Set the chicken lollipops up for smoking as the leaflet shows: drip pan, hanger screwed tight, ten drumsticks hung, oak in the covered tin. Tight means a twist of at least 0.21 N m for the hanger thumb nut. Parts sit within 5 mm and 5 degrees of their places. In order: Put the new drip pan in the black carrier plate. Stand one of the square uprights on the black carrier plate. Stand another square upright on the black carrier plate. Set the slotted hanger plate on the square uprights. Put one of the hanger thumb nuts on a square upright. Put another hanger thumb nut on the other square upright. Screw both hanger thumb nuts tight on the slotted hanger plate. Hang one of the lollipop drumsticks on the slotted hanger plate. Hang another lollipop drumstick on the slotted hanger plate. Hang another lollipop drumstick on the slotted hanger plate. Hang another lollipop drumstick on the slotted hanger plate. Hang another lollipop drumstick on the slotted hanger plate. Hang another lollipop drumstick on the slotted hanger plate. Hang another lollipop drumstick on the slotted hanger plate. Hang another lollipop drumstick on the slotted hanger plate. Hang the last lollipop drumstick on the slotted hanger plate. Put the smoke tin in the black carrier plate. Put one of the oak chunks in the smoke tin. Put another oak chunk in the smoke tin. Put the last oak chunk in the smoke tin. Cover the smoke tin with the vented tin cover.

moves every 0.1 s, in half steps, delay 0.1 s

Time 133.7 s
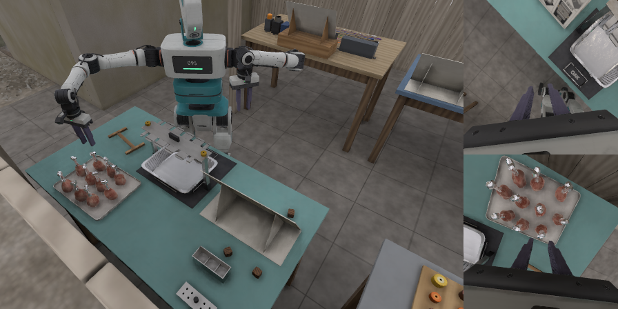C545 R326730495501600501405500533039e323661569 L515700532500600499405500470038e577656568

hold
L500502500
R500500500
R500500500
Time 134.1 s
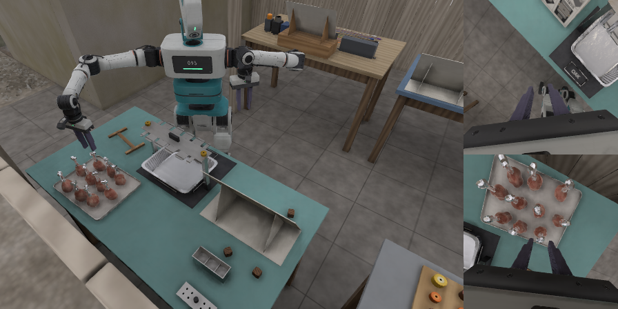C545 R326734494500600500406500533039e323662569 L515700532500600500405500470038e577656568

hold
hold
R500520500
R501542502
R501548502
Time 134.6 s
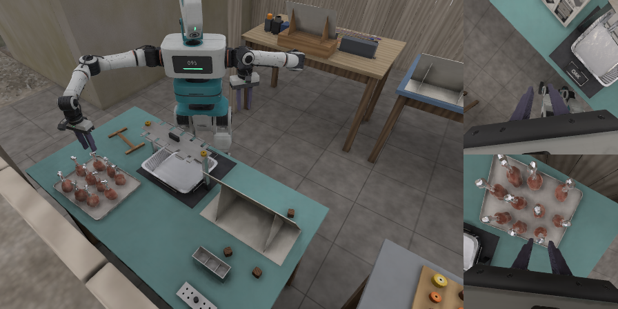C545 R326737494500600500406500533039e323663569 L515700532500600500405500470038e577656568

R500540500
R500522500
hold
R500500500
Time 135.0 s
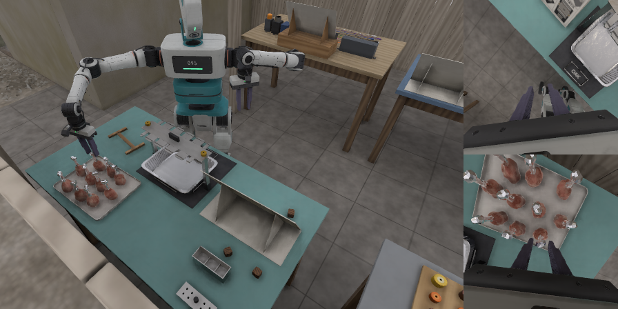C545 R326743495500600501406500533039e323665569 L515700532500600500405500470038e577656568

hold
R500500500498500501481
hold
hold
hold
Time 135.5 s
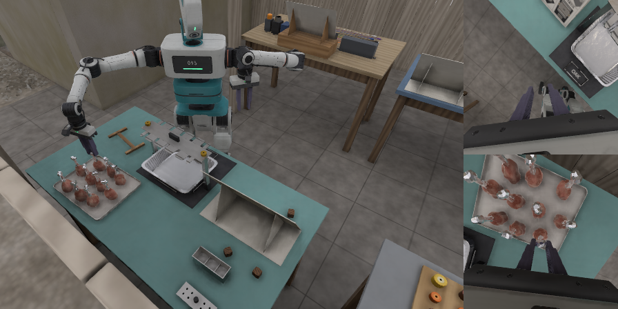C545 R326743495500600500406500533024e323665569 L515700532500600500405500470038e577656568

R500496500
R500476500500498500500
R500448500500490500496
R500412500500468500500
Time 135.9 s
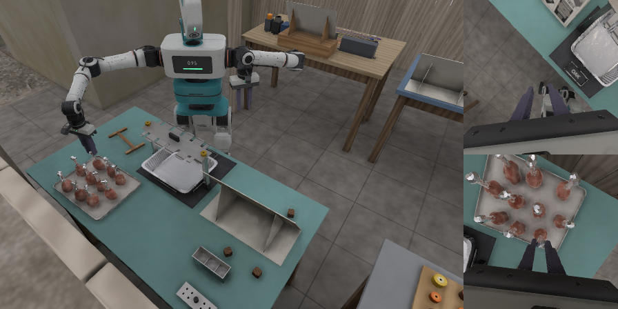C545 R326738495500600500405500530024e323664570 L515700532500600500405500470038e577656568

R502384499500444500500
R498374490500426500500
R492378479502416499500e529454468
R484402460503410500500e548454449
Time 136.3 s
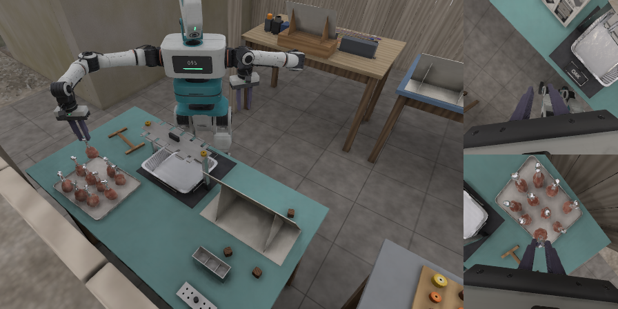C545 R326715493500600499401500487024e324658569 L515700533500600500405500470038e577656568

R479432446500412503500
R478464447498430501500
R479488456498452501500
R487500475500474503500
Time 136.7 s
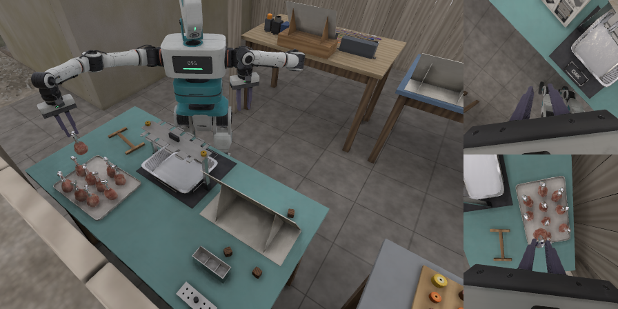C545 R321702482501600500427501432024e339651553 L515700532500600500405500470038e577656568

hold
R499500498
hold
hold
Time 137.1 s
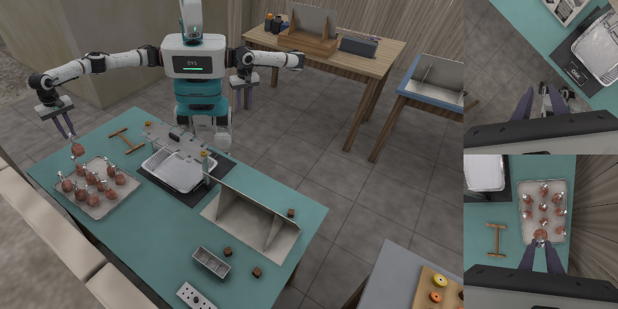C545 R320702481500600500429500429024e341651551 L515700532500600500405500470038e577656568

B500500501
B498500509
B496500523
R504498499 B493500539
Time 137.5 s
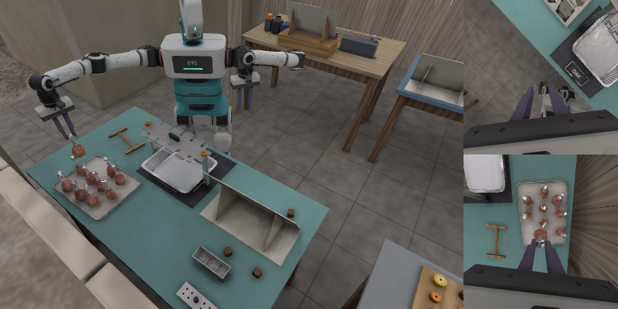C545 R325702477500600500432500427024e343651549 L517700535500600500406500467038e578656573

L504500502 B490500552
R503498498 B488499562
B488499567
R500500500 B488499567
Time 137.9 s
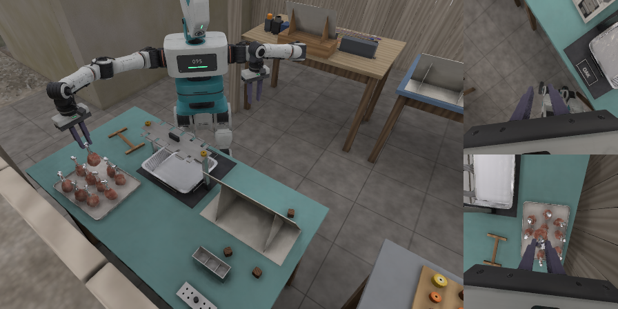C545 R349702463500600500444500417024e354651538 L530700551500600500412500453038e583656593

B489499562
B490499554
B492500542
R497500500 B495500527
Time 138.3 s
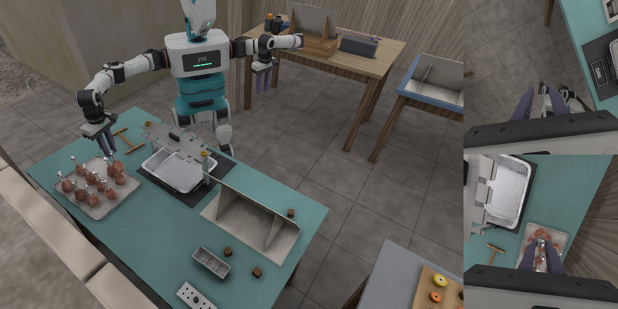C545 R378702453499600500459500409024e371651526 L541700571500600500422500438038e586656624

R497500500 B499500512
R494500499 L498500497 B505500511
B513500524
R506500498 L503502498 B521501542
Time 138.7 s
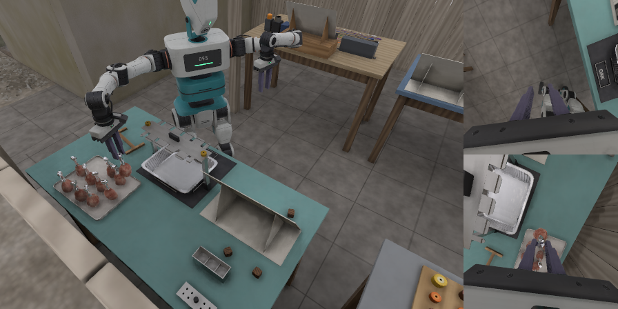C545 R389702447500600500465500406024e379651520 L544700576500600500426500432038e586656634

B527502555
L504502502 B530502561
R502500499 B530501562
B528501556
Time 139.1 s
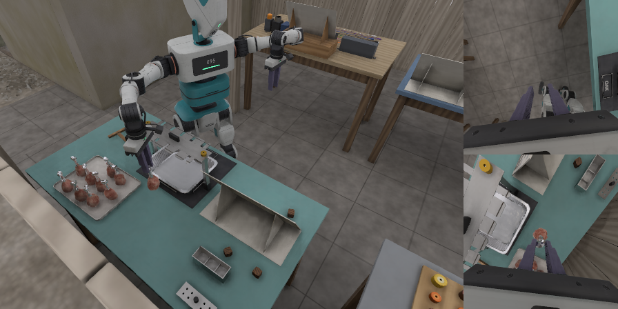C545 R430702428500600500483500401024e407651497 L558700583500600500439500420038e588656648

B522501545
R498498501 L500500500 B514501530
R495498503 B506500513
R491496501 L497498500
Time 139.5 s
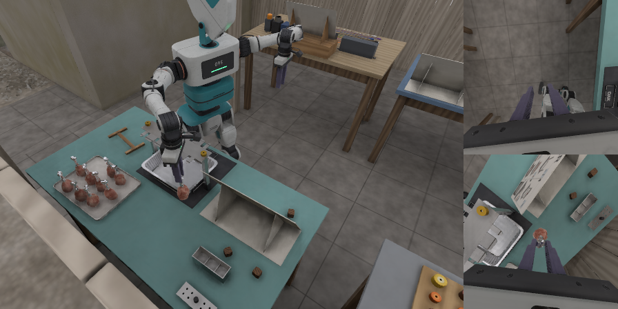C545 R453702421499600500493500400024e422651488 L566701587500600500448500415038e589656655

L496498498
hold
hold
R501500502
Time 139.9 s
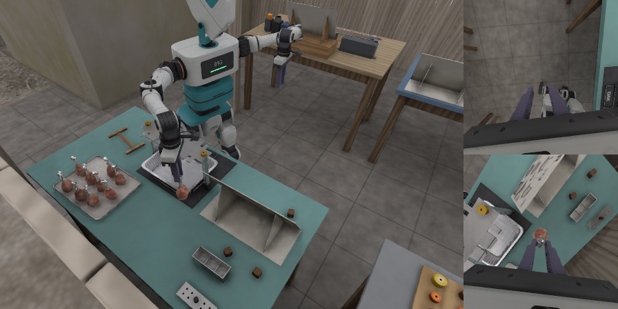C545 R452702421500600500492500400024e421651488 L565700587500600500447500415038e589656654

hold
hold
hold
R498504518500482500500
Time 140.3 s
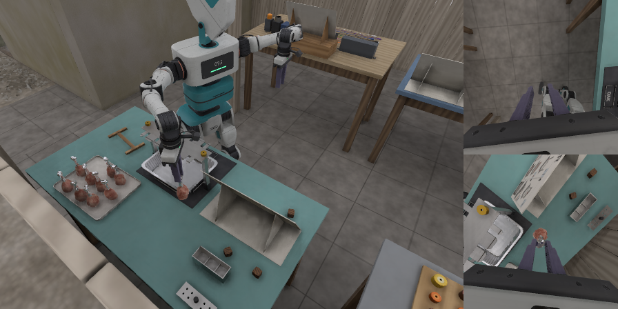C545 R452702421500600500492500400024e421651488 L565700587500600500447500415038e589656654

R493510539500462500500
R488516560500442500500
R488520574502428499500
R487524585503418500500
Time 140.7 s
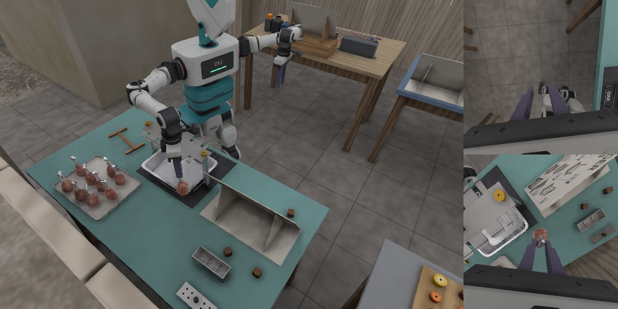C545 R450705431499600498526499403024e407652489 L565700587500600500447500415038e589656654

R484524589503410500500
R486520578503422500500
R490516559503444500500
R496510532503468500500
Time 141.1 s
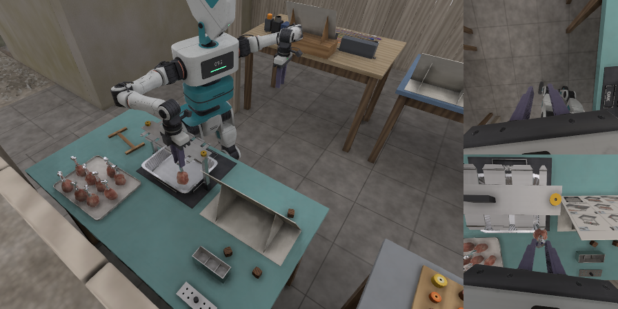C545 R447710448500600498576499435024e390657493 L565700587500600500447500415038e589656654

R498504511
hold
hold
hold
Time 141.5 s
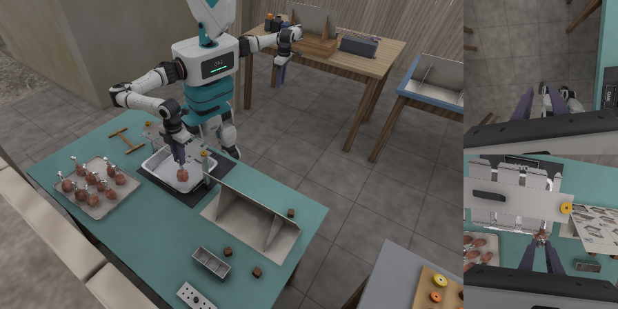C545 R447711451500600500581500442024e387658494 L565700587500600500447500415038e589656654

R511498519
R523498540
R532498549
R533500547e504492499
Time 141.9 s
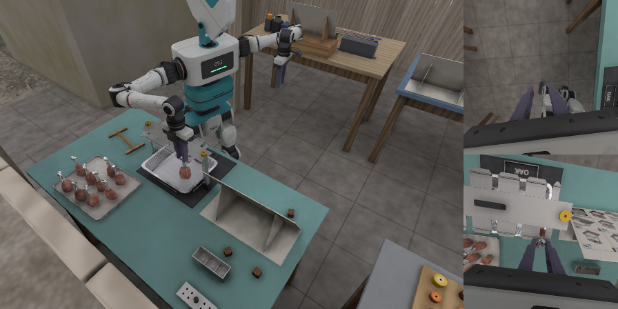C545 R450711456500600499581500442024e387658494 L565700587500600500447500415038e589656654

R523510533e504492499
R511518516
R505514507
hold
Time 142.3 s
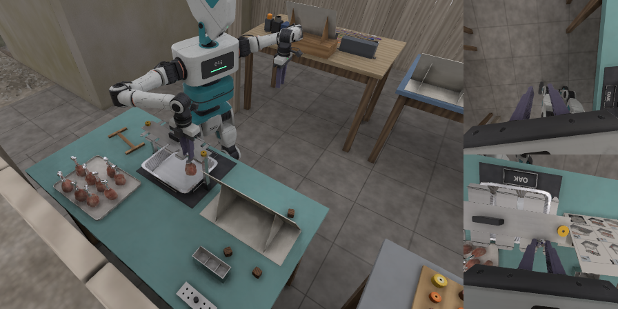C545 R454713462500600499581500442024e387657494 L565700587500600500447500415038e589656654

hold
R500500500500498500515
hold
hold
hold
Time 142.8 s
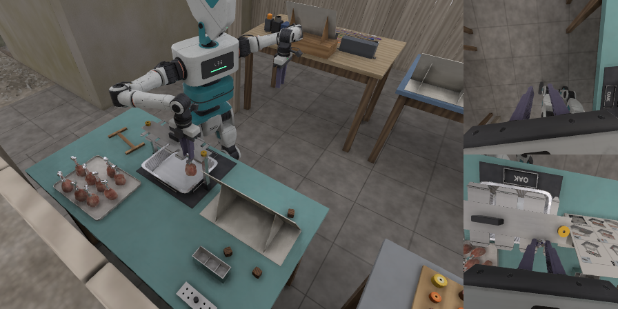C545 R454714462500600499582500442031e387658494 L565700587500600500447500415038e589656654

R500496500
R496480498500502500500
R487466495500504503500
R462470488499508506500
